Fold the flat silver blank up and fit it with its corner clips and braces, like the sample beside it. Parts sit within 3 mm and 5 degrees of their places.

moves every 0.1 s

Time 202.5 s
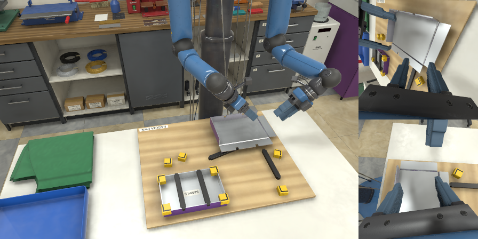C542 R573678450566574511532486406070e504637517 L602681446430571487568571520040e610637527

R517513502512512503500 L509525501495505499500
R512515501508509502500 L504514500498502499500
R507517500505506501500 L500506500
R503521501 L496511500
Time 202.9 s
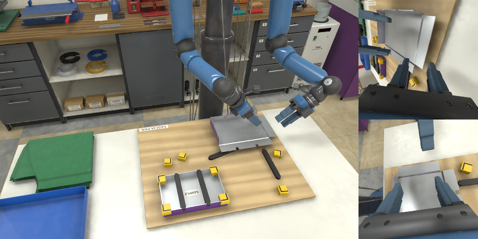C542 R579684450565575512519500402070e506636515 L604688447430570487569571513040e610637526

R500525501 L492519500
R499524500 L488521498
R500520499 L486518497
R500515500 L487512498
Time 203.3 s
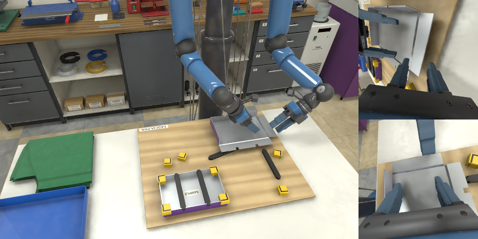C542 R579695451566574512518500402070e506636514 L599696446430571488569571513040e610637525

R500511500 L490506498
R500511500 L491502499
R500514500 L493500498
R500515500 L497496497
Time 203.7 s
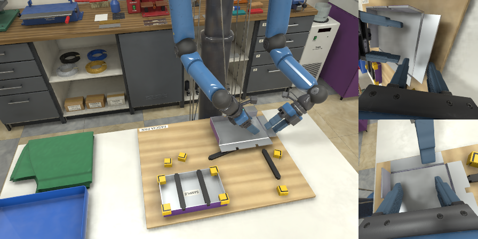C542 R579696450567573512518500402070e507635513 L595698446430571487570571513040e609637525

L501491497
L500487497
R500515501 L497485496
L494486496
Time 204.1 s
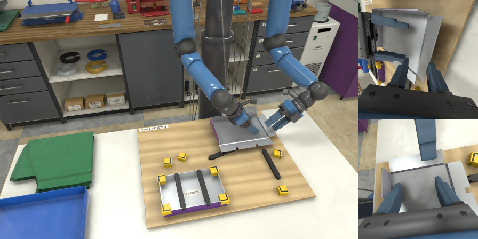C542 R579696450567573512518500402070e507636513 L594693446431571487570570513041e609637527

L492488495
L490491495
L489494495
L488496495
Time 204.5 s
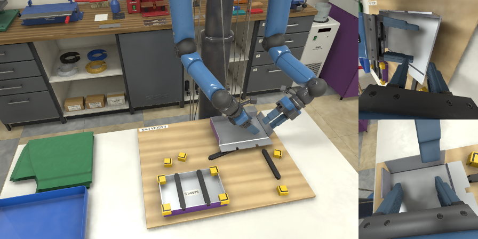C542 R579696450567573512518500402070e507636513 L590689445431571487570570513041e608638528

L487497495
L490499495
L493500496
L495501496
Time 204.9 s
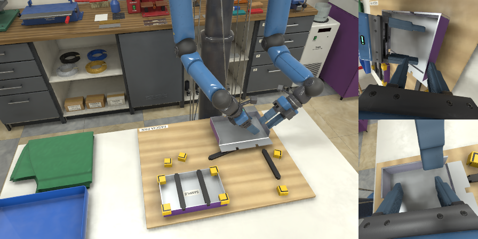C542 R579696450567573512518500402070e507636513 L587688444431572487570570513042e608638528

hold
hold
L501500498
L507499496
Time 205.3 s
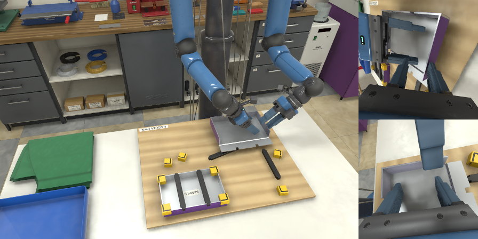C542 R579696450567573512518500402070e507636513 L587688444431571487570570513040e608638528

L514502482
L519507465
L519512457
L513516459
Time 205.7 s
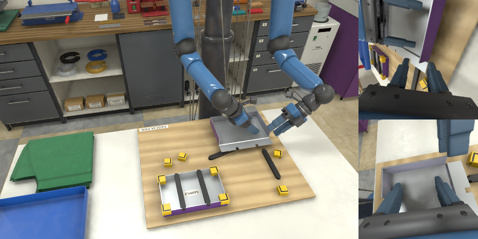C542 R579696450567573512518500402070e506636513 L594690433430570487569571513040e612635515

L500518473
L488519488
L486515495
L488509497
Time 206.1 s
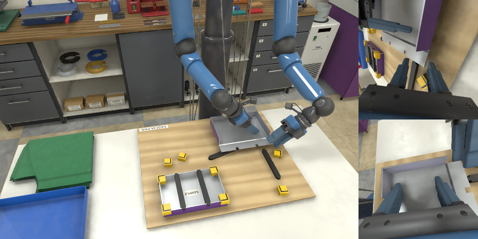C542 R579696450567573512518500402070e507636513 L591697426430571488569571513040e613633507

L491504496
L493501497
L496498497
L497495498
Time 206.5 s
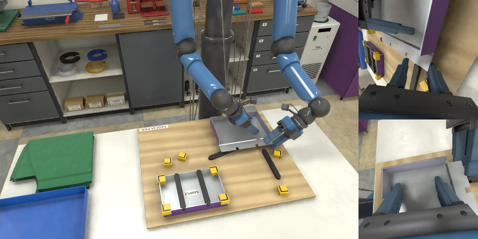C542 R579696450567573512518500402070e507636513 L588698425431571487570570513042e612633507

L497491499
L497487501
L497485503
L496485505
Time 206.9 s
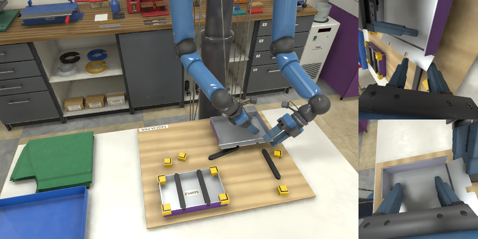C542 R579696450567573512518500402070e506636514 L588694426431571487570570512043e612634510

L495488507
L495489509
L494492510
L495495511
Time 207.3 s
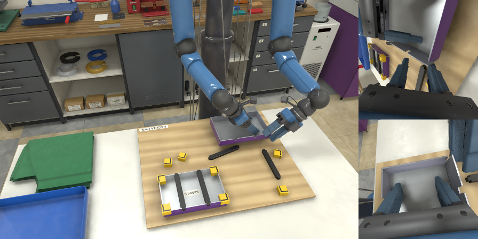C542 R579696450567573512518500402070e506636513 L587691430431571486570570512041e611635514

L496499511
L497500510
L497501510
hold
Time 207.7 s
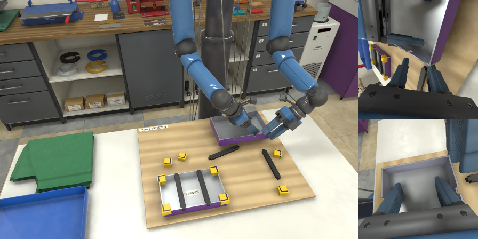C542 R579696450567573513518500402070e506636514 L587690431431571485570570511041e610636517

hold
R499514501 L500500503504501501500
R499511501 L503498496
R499502501 L507496490504500501500
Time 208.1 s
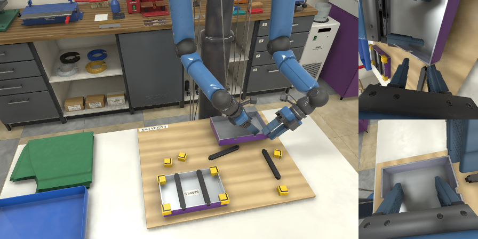C542 R579696450567573512518500402070e506636513 L587690430431571487570570511040e610636515

R500491502 L510495486504498500500
R500476501 L509496487508495499500
R500465500 L507498491511492498516
R499464501 L506499494513490498500
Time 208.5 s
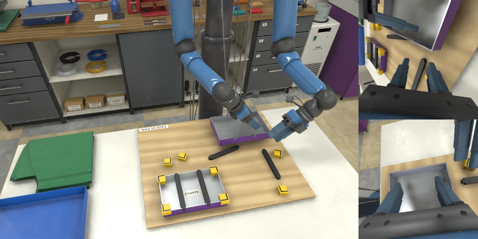C542 R579689451566574512518500402070e506636516 L591688425432573489570568522040e612634508

R498466500499499500500 L505499496514490498500
R495476497496496502500 L504499495514490497500
R491488495493492503500 L504500494514490497500
R487497493491489504500 L505501494514490497500
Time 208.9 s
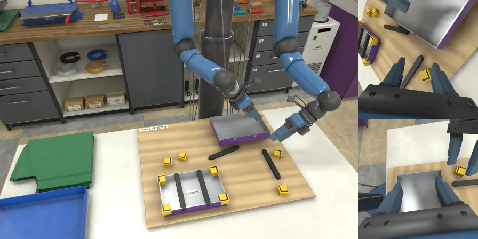C542 R576676450563577511524494403070e506636515 L593688423437577496566557549056e613632502

R485501492489487505500 L505500495513490497500
R485502492489486506500 L504499495513490497500
R484502493489486506500 L504499495514489498500
R484502493490486506500 L505499496514489498500
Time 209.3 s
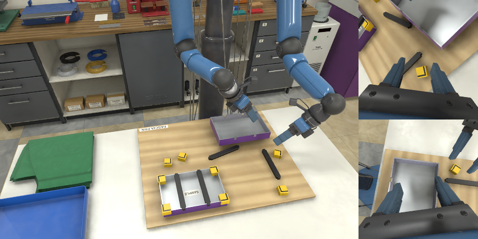C542 R569676446554584510545482412070e506636513 L595688420440580502558542570056e614629496

R484502493490486506486 L505499496514490497500
R484502492491485506500 L504500495514490497500
R484502492491485506500 L504500495514490497500
R484502492492485507500 L504499495513490497500
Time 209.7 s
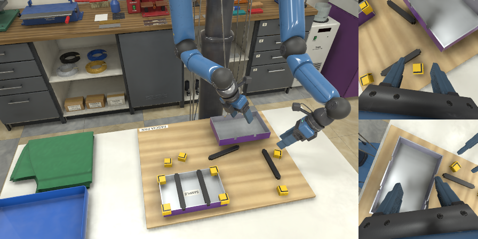C542 R563677443545589509563476426070e506635511 L597687418442581509549525584056e615625489

R484502492492485507500 L504498495513490498500
R484501493492485507500 L504499496513490498500
R484501493493485507500 L504501496512491498500
R484501492494484507500 L502505498508494498500
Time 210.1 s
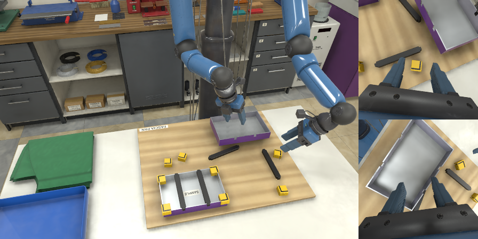C542 R555678439532594507582475449056e507635509 L599687416442580518534503594056e617620481

R484502492494484507500 L501508499504497499500
R483501492494484507500 L501507499
R483501492495484507500
R483501493496484507500
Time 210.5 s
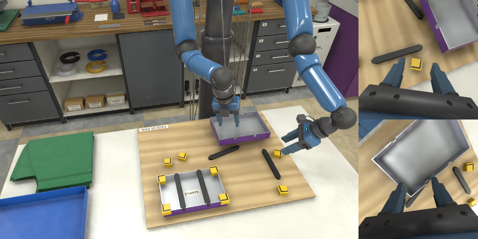C542 R548678435521598505595481473056e508634506 L599690416443580519531500595056e618617478

R483501493496484508500
R483501492496484508500
R483501492497484507500
R483501492497484508500
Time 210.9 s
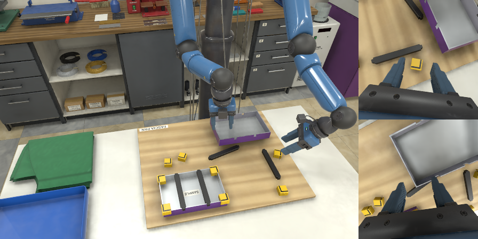C542 R541679432510599504599490495056e508633504 L599690416443580519531500595056e618617479

R483501492498484508500
R483500492499483508500
R483500491499483508500
R483500492499484508500
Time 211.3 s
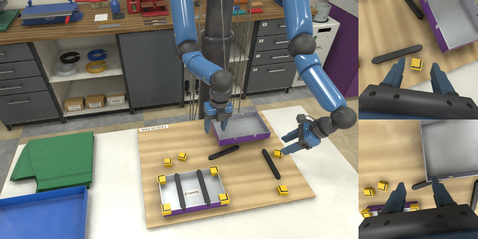C542 R532679428496600502597504524056e509632502 L599690416443580519532500595056e618617479

R482501492500484509500
R482501492501484509500
R482500492502484509500
R482499492502484509500
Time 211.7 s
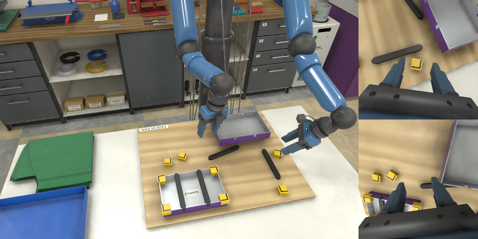C542 R524680424482598500587516548056e509631499 L599690416443580519532500595056e618617479

R482500492502484509500
R482500492503484509500
R483500491504485509500
R483500491504485509500
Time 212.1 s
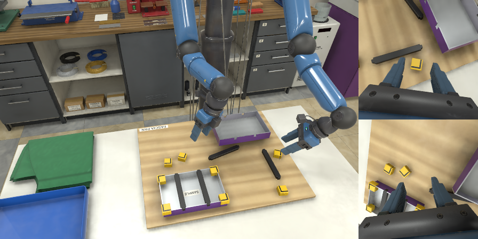C542 R516680420469595499570523568056e510630497 L599690416443580519532500595056e618617479

R482499492505485509500
R482499492506485509500
R482500492506485509500
R482500492506486509500
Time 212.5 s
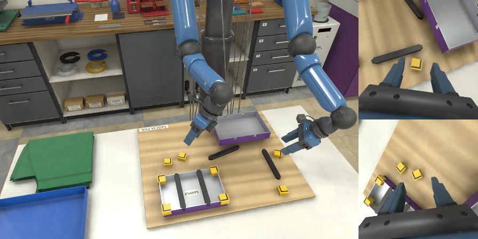C542 R508680417456590498548525584056e510629494 L599690416443580519532500595056e618617479

R482499492507486509500
R482499492508486509500
R482499492508487509500
R482499492508487510500
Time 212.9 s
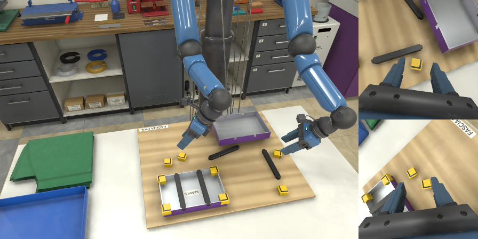C542 R500680413445583498526519595056e510628491 L599690416443580519532500595056e618617479

R482499492509487510500
R482499491510488509500
R483499492510489509500
R485499493509491508500
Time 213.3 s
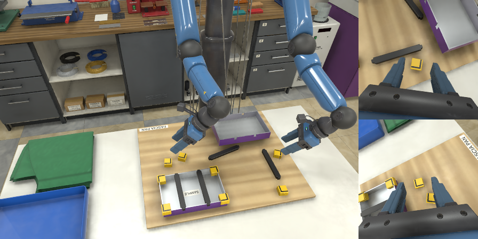C542 R492679409434575499506507600056e510625486 L599690416443580519532500595056e618617479

R488499494507493506500
R493499498504496503500
hold
hold
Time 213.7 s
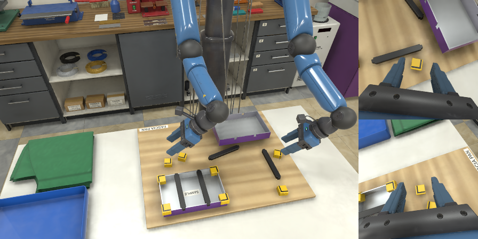C542 R489679408430571499499500600056e510624484 L599690416443580519532500595056e618617479

hold
hold
hold
L494506502
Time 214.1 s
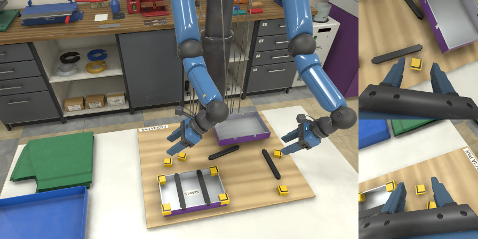C542 R489679408430571499499500600056e510624484 L599690416443580519531500595056e618617479

L488513504
R500500500 L487517505
L490517503
L495516502
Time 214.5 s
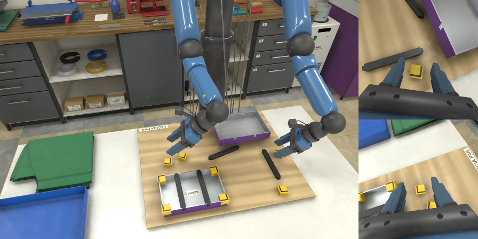C542 R489679408430571499499500600056e510624484 L594698417443580519532500595056e616617478

L498513501500501499460
L500508500500501499460
L500504499500500500460
hold
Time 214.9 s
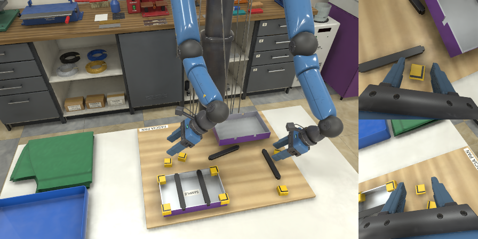C542 R489679407430571499499500600056e510624484 L594701417443580520532499595051e616614474

hold
L500499501499500500460
L500499501500500500471
hold
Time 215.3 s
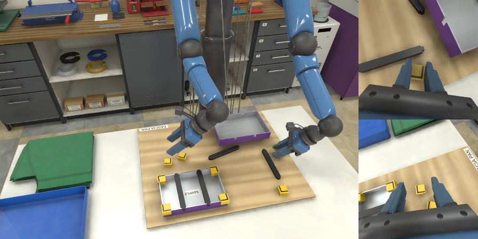C542 R489679408430571499499500600056e510624484 L594701417443580520532500595029e616614474

hold
L500500500
hold
hold
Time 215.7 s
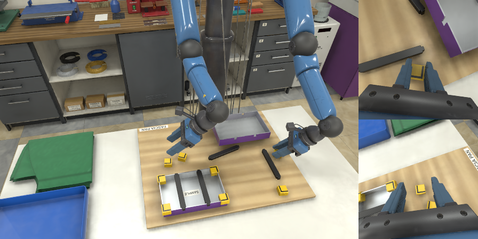C542 R489679407430571499499500600056e510624484 L594701417443580520532499595029e616614474

R500511500 L500490501
R500522500 L499480503499499500500
R500520501 L497477511500497500500
R500514501 L495475517500495500500
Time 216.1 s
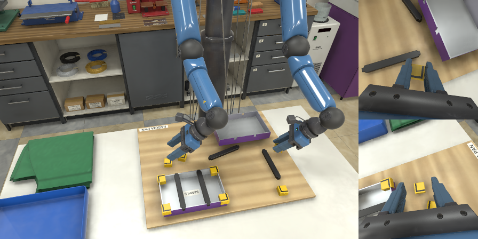C542 R489687407429571499499500600056e511623483 L593693420443580517529500596029e614621483

R500510501 L494474522500494501500
R500506501 L492474529501492501500
L491475536501490501500
L489478541501488501500
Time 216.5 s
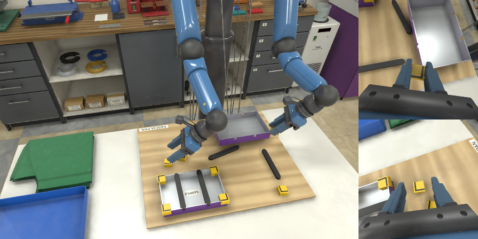C542 R489689407430571499499500600056e511622481 L590682433441580509516500599029e611632504

L488481544501487501500
L488486545500487501500
L488491546500487500500
L488498546501486500500
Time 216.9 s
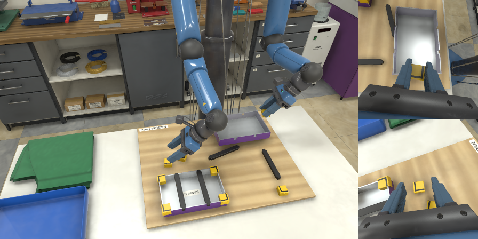C542 R489689408430571499499500600056e511622482 L585676453441580497495500600029e607638530

L488506544501487501500
L491514533500491501500
L495518520500494500500
L498517509
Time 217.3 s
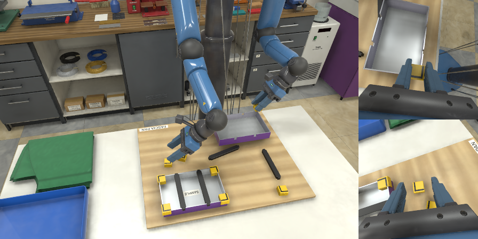C542 R489689408430571499499500600056e511622482 L581682465441580490483500599029e604637550

L500513502
L500507500
L500502500
R500499500
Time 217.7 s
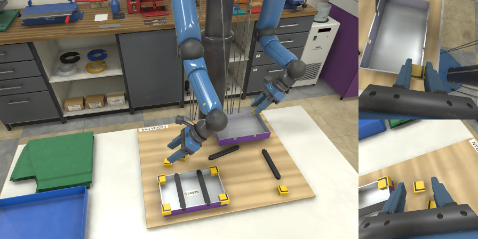C542 R489689407430571499499500600056e511622482 L581685466441580490482500598029e603636551

hold
hold
hold
R494507499 L500501500
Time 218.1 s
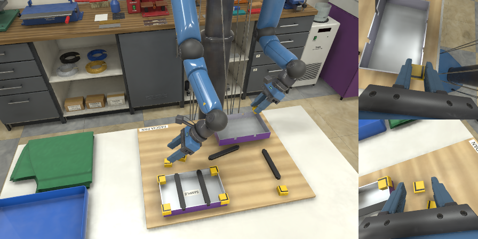C542 R489689407430571499499500600056e511622481 L581685466441580490482500598029e603636551

R488515498500499501500 L499503500499499501500
R487518498 L499504500
R489518499 L500504500500500500500
R493516499 L500504500
